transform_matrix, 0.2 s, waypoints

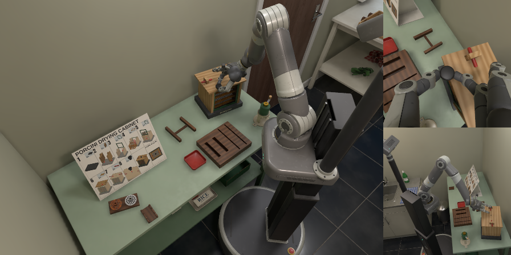R 373 -430 275, 57 -2 -82, 17 -97 14, 26, tips 0 -26 175, 30 106 172, 0 23 177, -30 96 176. Base. Camera 372 781 1357, 9 -63 -77, -99 -12 -1
matrix: 0.805 0.173 0.567 0.373 0.224 -0.974 -0.021 -0.430 0.549 0.144 -0.823 0.275; gripper: 0.026; thumb: 0.000 -0.026 0.175; index: 0.030 0.106 0.172; middle: 0.000 0.023 0.177; ring: -0.030 0.096 0.176
base: 0.000 0.000 0.000

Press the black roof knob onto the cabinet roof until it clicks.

matrix: 0.795 0.161 0.584 0.371 0.208 -0.978 -0.013 -0.481 0.569 0.132 -0.811 0.283; gripper: 0.012; thumb: 0.000 0.007 0.159; index: 0.030 0.108 0.170; middle: 0.000 -0.027 0.147; ring: -0.030 0.095 0.176
